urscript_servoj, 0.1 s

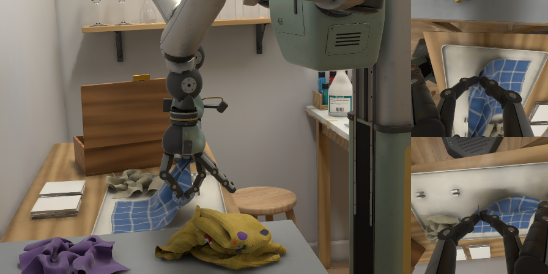R joints 102 13 -116 122 -65 -6 116, 388 -39 135, 7 -1 -100, 17 98 1, 0, tips 0 -8 144, 23 101 131, 0 9 146, -23 101 131. L joints 100 29 -124 119 -59 -9 -15, 432 142 96, 6 0 -100, 98 -18 6, 0, tips 0 9 144, 23 -103 129, 0 -9 146, -23 -101 131. Torso joints 747. Base. Camera 666 1471 511, -21 -95 -22, -97 22 -5
servoj([1.7825, 0.2220, -2.0302, 2.1230, -1.1403, -0.1037, 2.0210]) # right
rq_move(255) # right
set_thumb([0.000, -0.008, 0.144]) # right
set_index([0.023, 0.101, 0.131]) # right
set_middle([0.000, 0.009, 0.146]) # right
set_ring([-0.023, 0.101, 0.131]) # right
servoj([1.7517, 0.5140, -2.1720, 2.0735, -1.0359, -0.1585, -0.2650]) # left
rq_move(255) # left
set_thumb([0.000, 0.009, 0.144]) # left
set_index([0.023, -0.103, 0.129]) # left
set_middle([0.000, -0.009, 0.146]) # left
set_ring([-0.023, -0.101, 0.131]) # left
set_torso([0.747])
set_base([0.000, 0.000, 0.0000])

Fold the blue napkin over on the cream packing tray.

servoj([1.7657, 0.1938, -2.0406, 2.1617, -1.1267, -0.1244, 2.0810]) # right
set_thumb([0.000, -0.007, 0.143]) # right
set_middle([0.000, 0.005, 0.145]) # right
set_ring([-0.023, 0.104, 0.128]) # right
servoj([1.7321, 0.5237, -2.1815, 2.1192, -1.0394, -0.1858, -0.2364]) # left
set_thumb([0.000, 0.006, 0.143]) # left
set_middle([0.000, -0.005, 0.145]) # left
set_ring([-0.023, -0.103, 0.128]) # left
set_torso([0.744])
set_base([0.000, 0.000, -0.0002])
